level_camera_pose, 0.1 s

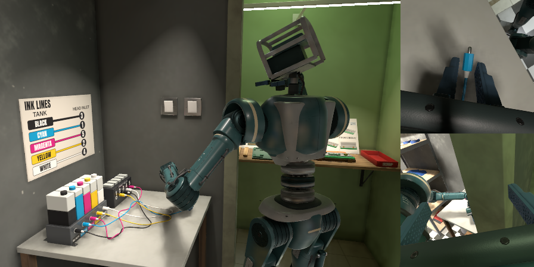R 323 6 1389, -89 14 -44, -45 0 90, 110. L -53 551 1164, 37 89 26, 57 0 -82, 24. Base. Camera 570, 0 18 98, 100 -1 0
R581502597411514456455500590110 L487638541537589526557500418024 B500500500

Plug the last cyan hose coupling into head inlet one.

L487639542537589526557500418024
